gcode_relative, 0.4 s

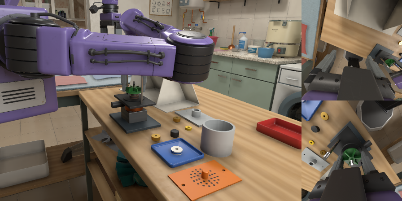R 407 -118 128, 0 0 -100, -72 70 0, 56. L 490 145 259, 0 0 -100, 0 -100 0, 94. Base. Camera -65 -711 328, 65 70 -31, 74 -68 2

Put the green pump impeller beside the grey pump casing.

T1 G91 G1 X1.3 Y-1.9 Z56.1 A0.0 B0.0 C0.0 S45.8
